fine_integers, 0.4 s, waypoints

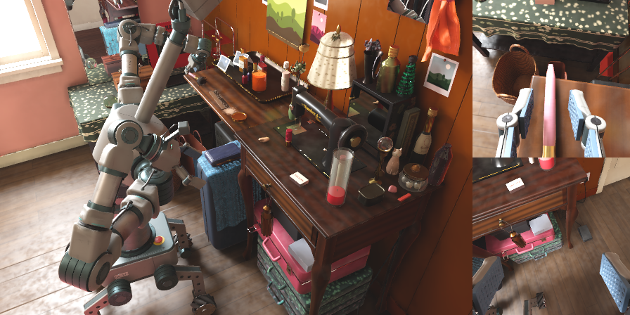R 239 -387 988, 75 -10 -66, -21 -97 -9, 96. L 461 581 812, -15 66 -73, 98 22 0, 38. Base. Camera 72 -1133 1619, 26 74 -62, 93 -35 -3
23897,-38695,98779,28295,-3551,13003,9600,46142,58071,81151,-15603,-19396,-6057,3785,0,0,0

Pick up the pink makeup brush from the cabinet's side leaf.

23906,-38693,98777,28307,-3565,13007,9600,45756,58391,79978,-15777,-19204,-6230,3784,0,11,1
